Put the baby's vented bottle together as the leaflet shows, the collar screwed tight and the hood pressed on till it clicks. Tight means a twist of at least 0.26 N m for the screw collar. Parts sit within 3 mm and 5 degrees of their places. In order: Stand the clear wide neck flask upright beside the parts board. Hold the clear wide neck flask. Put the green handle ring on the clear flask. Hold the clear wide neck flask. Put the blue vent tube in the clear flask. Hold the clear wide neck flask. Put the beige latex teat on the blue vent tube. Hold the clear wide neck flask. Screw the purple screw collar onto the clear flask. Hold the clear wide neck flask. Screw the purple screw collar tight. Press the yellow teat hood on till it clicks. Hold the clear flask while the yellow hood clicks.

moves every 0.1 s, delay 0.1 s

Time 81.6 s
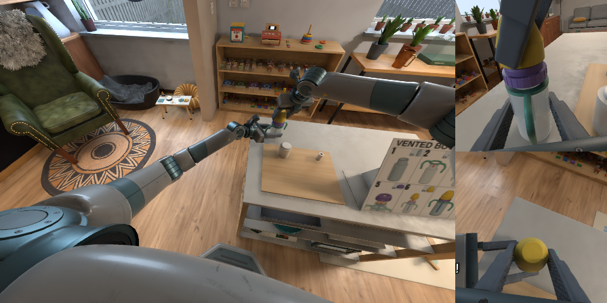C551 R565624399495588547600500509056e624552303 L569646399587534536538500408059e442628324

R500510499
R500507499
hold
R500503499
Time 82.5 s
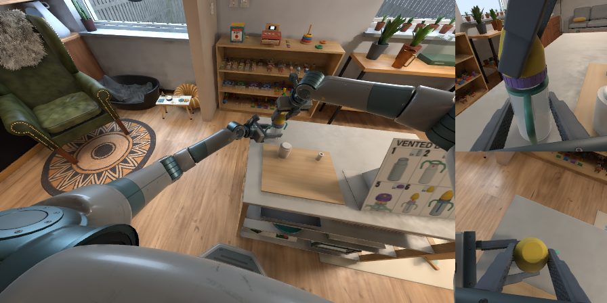C551 R565625399495588547600501509056e624553303 L569646399587534536538500408059e442628324

hold
hold
R500497499500500500519
L499499499
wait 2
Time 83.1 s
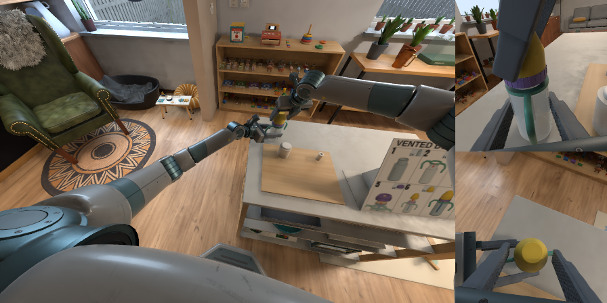C551 R565625399495588547600501509075e624552303 L569646399587534536538500408059e442628324

R499494498
R499484497
R500472490
R501462479
R502455466
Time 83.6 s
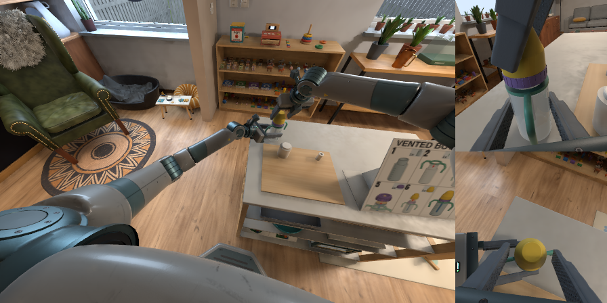C551 R565620397495588547600501509075e626549302 L569646399587535536538500408059e442628324

R503452457e521469479
R504456456e520472479
R503465462
R502477473
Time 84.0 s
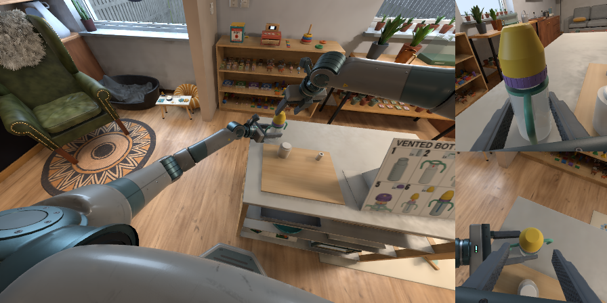C551 R567606385495588548600500509075e633540295 L569646399587535536538500408059e442628324

R501487485
R500494493
hold
hold
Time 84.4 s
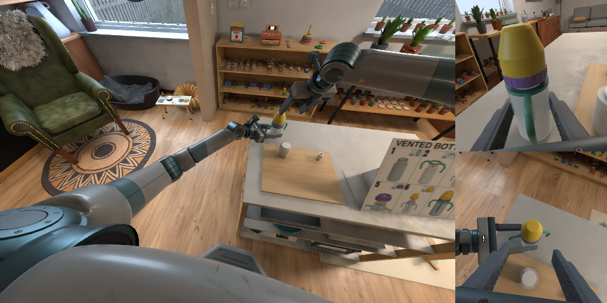C551 R567602380495588547600501509075e635538293 L569647399587535536538500408059e442628324

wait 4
R498498499
hold
hold
R499499499
